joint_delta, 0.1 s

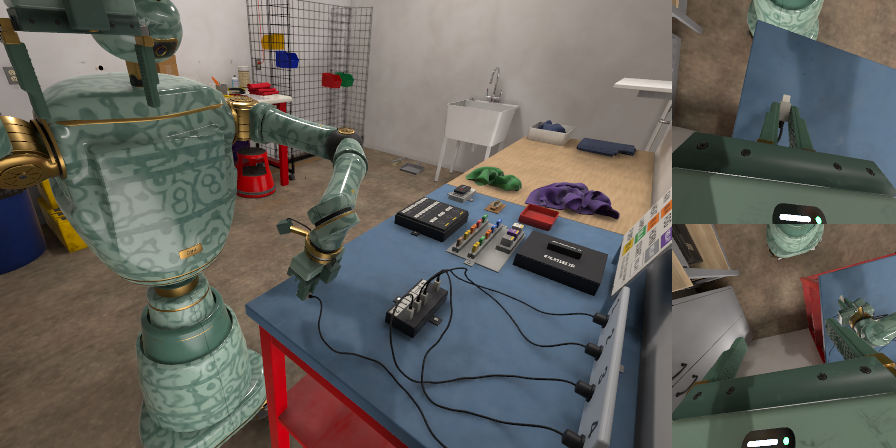R joints 151 33 -99 92 -97 139 -170, 379 -160 454, -1 0 -100, 0 100 0, 110. L joints 92 20 -95 79 138 -109 97, 479 87 63, -31 -3 -95, -8 100 -1, 14. Torso joints 316. Camera 882 -292 530, -57 66 -48, 74 67 4

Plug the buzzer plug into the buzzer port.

L517568513588410534501486
